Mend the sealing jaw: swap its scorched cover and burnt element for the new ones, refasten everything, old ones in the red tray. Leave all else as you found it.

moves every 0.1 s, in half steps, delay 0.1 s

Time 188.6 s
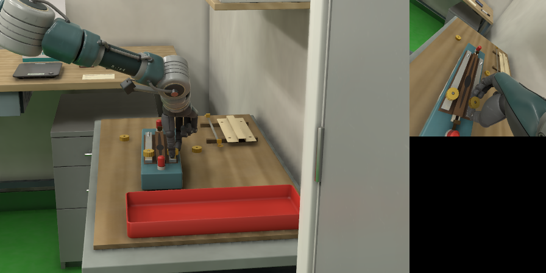C519 R481633625499600499518501598031t515524624i523569625m507570625r490540566l479539559e414551574

R497498502501578497500e469470475
R498498504502566499500
R498498504500558500500
R496498505500554500500
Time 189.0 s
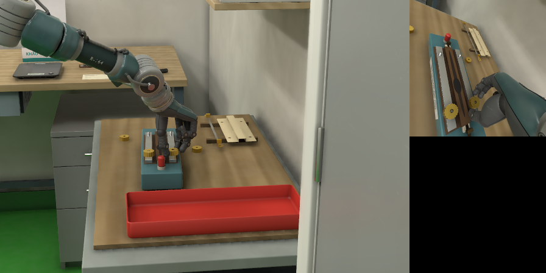C519 R481633624499600500567501574031t515524624i523569625m507570625r490540566l479540559e406546568

R496498505500552500500e484510494
R497500502500554500500
R498500501500562500500e486530500
R500498500499572498500
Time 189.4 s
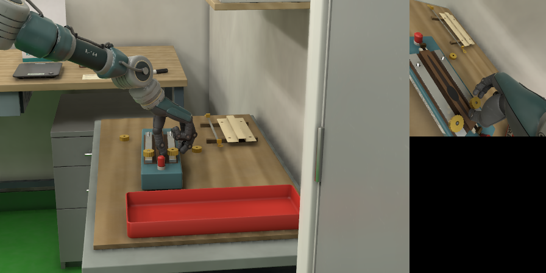C519 R481633625498600500590502543031t515524624i523569625m507570625r490540566l479540559e403547567

R500500500499588498500
R501498502499600498500t500502500i500498500m500499500
R501498502499608498500t500505500i500496500m500496500
R498498501500612500500i500496500
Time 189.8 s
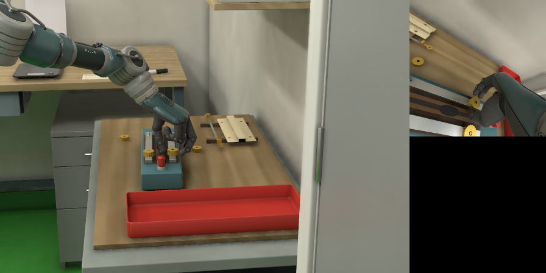C519 R481633625499600500598501479029t515525624i523568625m507569625r490540566l479540559e404555569

R498500501500612500500t500504500i500495500m500496500
R498500501498612501500t501499500i500495500m500496500e557552568
R498500501498612501500t501499500i500495500m500496500
R498498501497608502500i500495500m500496500
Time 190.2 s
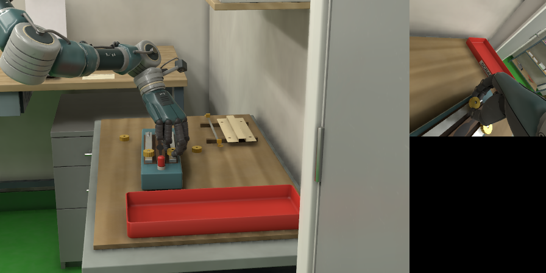C519 R481633624500600501552501415022t514526625i523563625m507564625r490540566l479540559e414567581

R495500503498572504500i500501500m500496500
Rt501507498i500498499m500498499
Rt501514497i499495498m499495498r500500497l500500498
R495498503500500500500t502518495i498491497m499493496
